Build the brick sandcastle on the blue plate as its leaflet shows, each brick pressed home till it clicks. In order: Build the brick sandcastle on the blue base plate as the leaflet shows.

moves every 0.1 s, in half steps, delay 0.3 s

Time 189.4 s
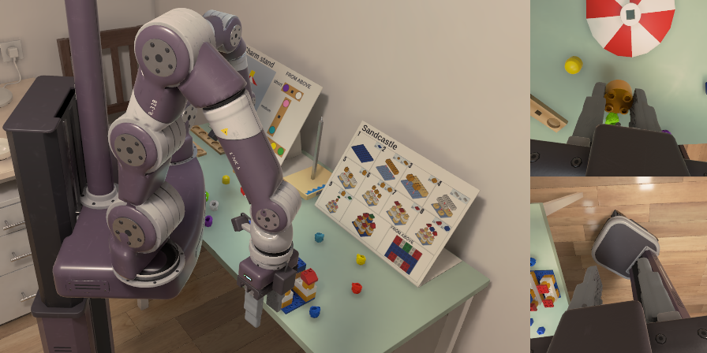C534 R511686419500600500431500428042e472574434 L496740608500600501537501407030e480621582

L548488381496492498500
L548488381496492498500
L548488381496492498500
L548488381496490498500
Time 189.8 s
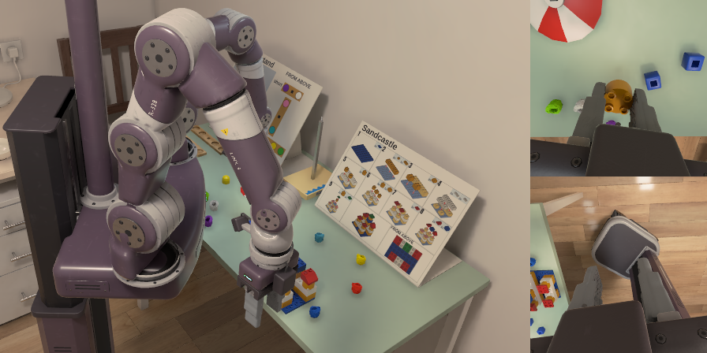C534 R511687419500600500431500428042e472574434 L507738584499600501543501410030e487616568

L547488383496490498500
L547488383496492498500e518494427
L546488380496492498500e514498427
L546488380496492498500e515500430
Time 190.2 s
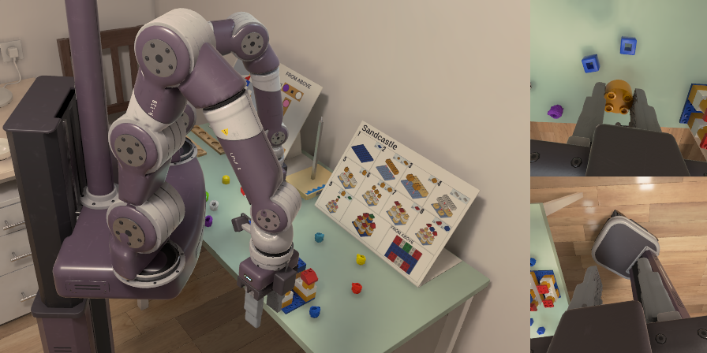C534 R511687419500600500431500428042e472574434 L517735559500600502549502413030e495612552

Re500498500 L547488383496492500500e515504434
L546490387496492500500
L541498396496492500500
L529516423496494498500
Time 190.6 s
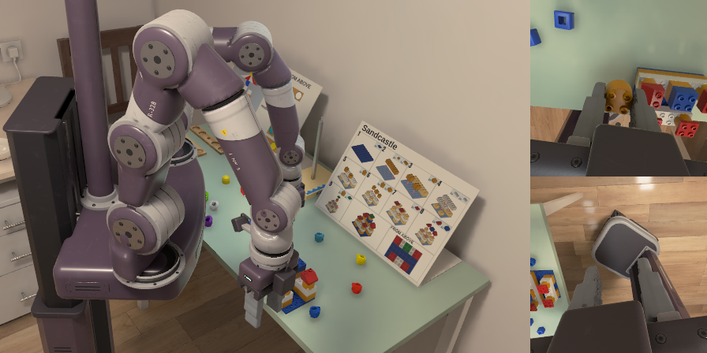C534 R511687419500600500431500428042e472575435 L527733534500600502554502416030e499612536

L517530453496494498500
L508524477
hold
hold
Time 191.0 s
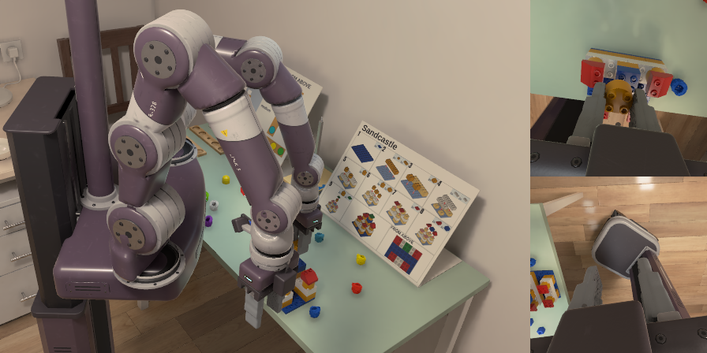C534 R511687419500600500431500428042e472575435 L534734517499600501558501419030e502615524

hold
hold
hold
L499498502
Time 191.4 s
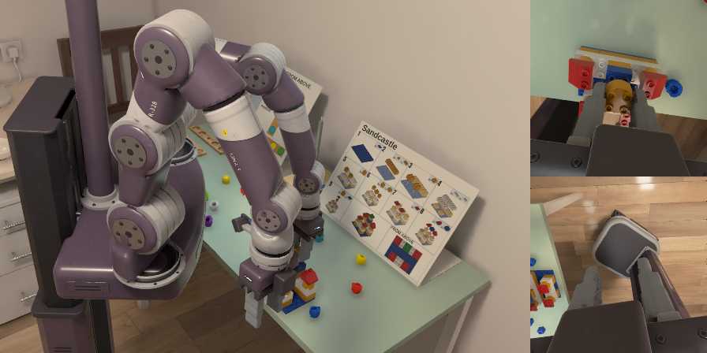C534 R511687419500600500431500428042e472575435 L535737514500600500559500420030e504618522

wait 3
L497510501
L497520503501500503500
L497518503
L499512502
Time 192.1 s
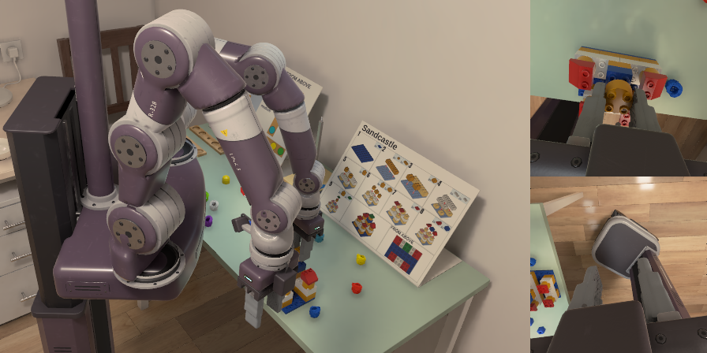C534 R511687419500600500431500428042e472575435 L535737514500600500559500420030e504618522

hold
hold
L497500501
hold
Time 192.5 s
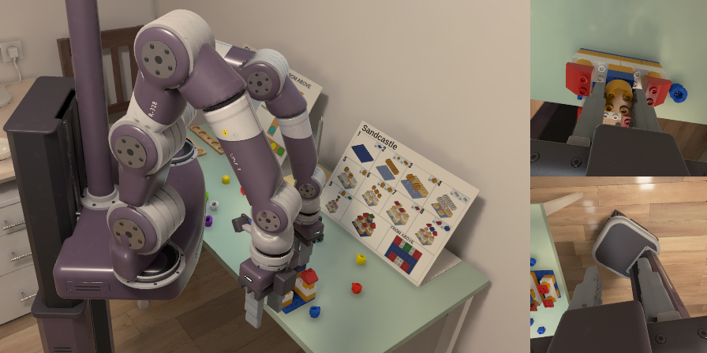C534 R511687419500600500431500428042e472575435 L535741514499600500559501420030e506621522

L497504501
L496510500
L496514500
L495516502
L495514502
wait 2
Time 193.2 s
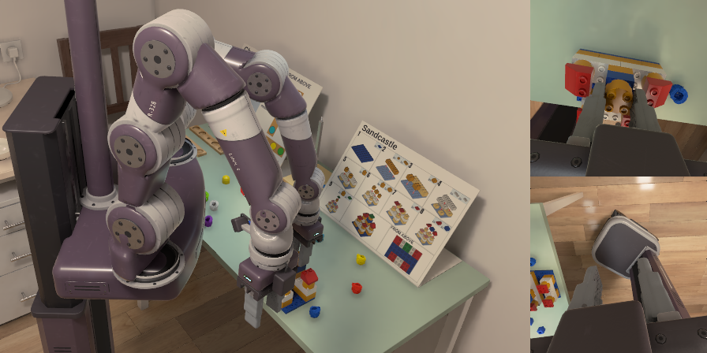C534 R511687419500600500431500428042e472575435 L535742514499600500560501420030e507622522

L497508501
L497502501500500500500
L497500501
L497500501500500500512
hold
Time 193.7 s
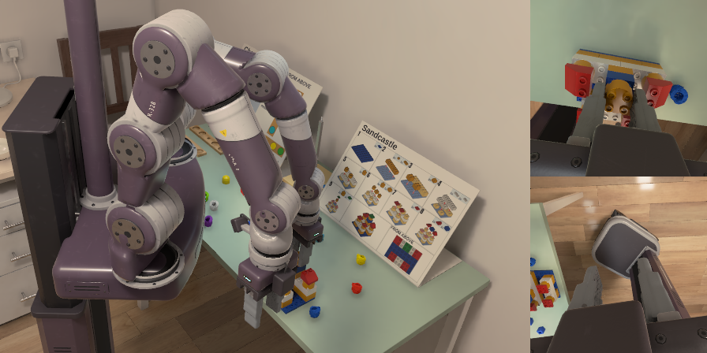C534 R511687419500600500431500428042e472575435 L535742514499600500560501420030e507622522

hold
hold
hold
hold
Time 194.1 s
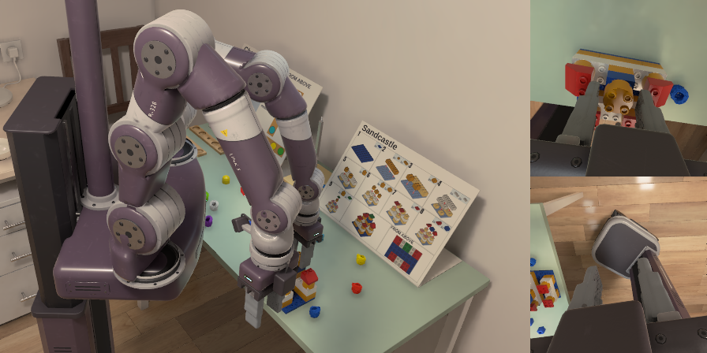C534 R511687419500600500431500428042e472575435 L535742514499600501560501420042e506622522

L499462502500502500500
L495428506500504500500
L476428533500512500500
L456448563500518500500
L444478589500522500500
L435500602502522501500
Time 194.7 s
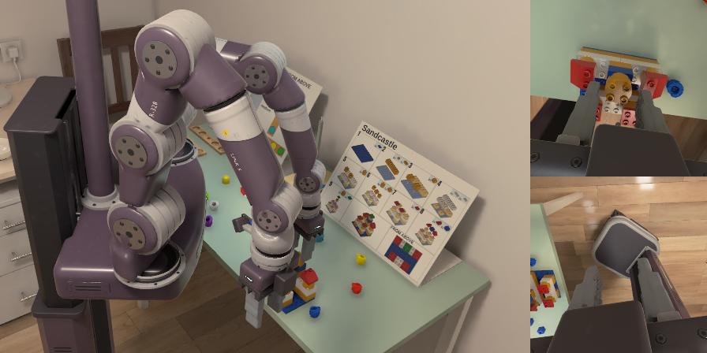C534 R511687419500600500431500428042e472575435 L535734515500600500558501419042e503616523

L431512607504522502500
L429514606504522502500
L430514604502522501500e473502563
L430512604502522501500e472502566
